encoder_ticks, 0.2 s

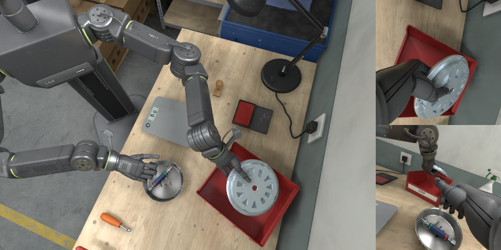R joints 84 14 -89 88 -124 33 -119, 553 171 123, -1 52 -85, 79 53 32, 0, tips 54 80 67, 19 55 81, 4 56 85, -10 53 80, -26 48 70. L joints 77 45 -64 68 -138 72 22, 730 420 162, 96 21 -20, 26 -28 92, 10, tips 19 -29 104, 15 -52 104, 3 -50 103, -10 -46 101, -23 -51 92. Torso joints 715. Camera 744 261 845, -34 10 -94, 40 91 -5
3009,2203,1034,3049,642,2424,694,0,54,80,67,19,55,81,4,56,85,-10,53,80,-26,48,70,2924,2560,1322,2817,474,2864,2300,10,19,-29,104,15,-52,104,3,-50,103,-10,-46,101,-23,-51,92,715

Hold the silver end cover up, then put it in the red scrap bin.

3010,2203,1035,3052,642,2425,695,0,54,81,67,19,55,81,4,56,85,-10,53,80,-26,48,70,2918,2492,1269,2661,495,2778,2276,0,18,-67,81,17,-28,92,4,-34,94,-10,-46,101,-23,-51,92,714
